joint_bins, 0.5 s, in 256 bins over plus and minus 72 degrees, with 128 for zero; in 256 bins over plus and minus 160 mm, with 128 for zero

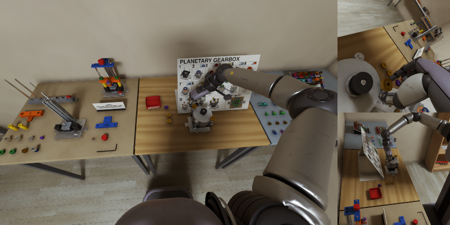R joints 105 47 53 80 145 60 92, 510 -164 133, 0 -2 -100, -10 99 -2, 16, tips 14 20 104, 12 60 106, 6 37 55, -8 36 49. Torso joints 808. Base. Camera 122 -7 668, 55 -4 -83, -7 -100 0

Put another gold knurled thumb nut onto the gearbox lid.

119 93 131 91 105 187 38 50 128 128 128 128 130 128 128 128 129 128 127 130 128 128 128 128
